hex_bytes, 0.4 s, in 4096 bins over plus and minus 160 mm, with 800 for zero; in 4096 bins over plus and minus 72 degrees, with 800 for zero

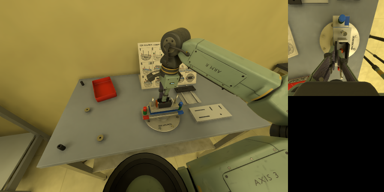R 95 346 330, 0 100 1, 17 1 -99, 5. Base. Head 2 45. Camera 1329, 0 71 70, 100 0 0

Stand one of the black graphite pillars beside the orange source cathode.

800800800800800800DFF800800800800800
